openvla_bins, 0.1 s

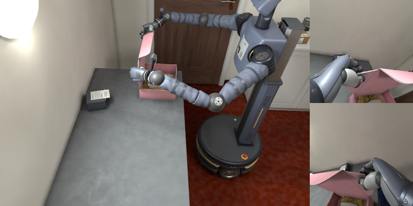R -64 -440 1610, -18 94 -28, -98 -15 12, 0, tips 15 42 123, 20 56 125, 4 57 125, -12 57 122, -27 54 109. L -96 -192 1351, -2 -28 96, 100 1 2, 0, tips 15 -39 124, 20 -52 125, 3 -53 125, -13 -53 122, -28 -50 109. Base. Camera 1879, 1 -71 -70

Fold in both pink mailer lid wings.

129 128 128 128 133 133 0 128 128 128 128 128 128 128 128 128 128 128 128 128 128 128 129 128 128 129 122 123 1 128 128 128 128 128 128 128 128 128 128 128 128 128 128 128 128 128 128
